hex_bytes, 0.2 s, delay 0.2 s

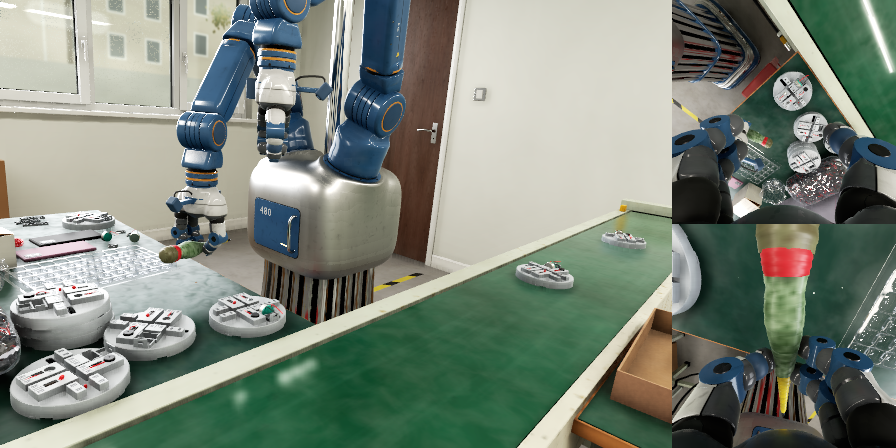R -247 275 881, 0 100 0, -90 0 43, 14, tips 0 -18 115, 16 20 117, -15 16 117. L -97 62 763, 0 100 1, 16 1 -99, 74, tips 0 49 116, 15 -46 117, -16 -49 118. Camera 360, 2 24 97, 100 -8 0

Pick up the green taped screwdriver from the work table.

8077A07B48A8964721FEE800800800800800800800800800800800800800800800827800800800800800800800800800
